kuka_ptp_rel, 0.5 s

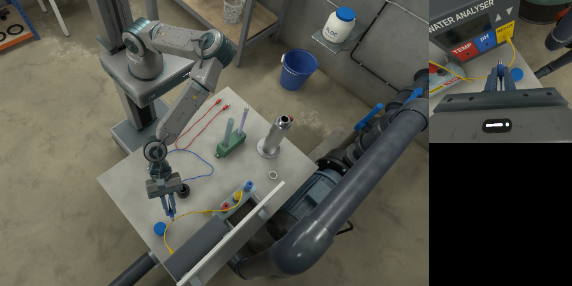R joints -14 63 -67 108 -58 -47 -90, 619 -323 948, 63 -30 -71, -43 -90 1, 12. Torso joints 552. Base. Camera 834 -416 1867, -29 36 -88, 68 73 7

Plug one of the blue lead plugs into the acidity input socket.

PTP_REL {A1 10.55, A2 5.81, A3 3.75, A4 -16.13, A5 -3.46, A6 -11.88, A7 -7.18}
GRIP(0.4)
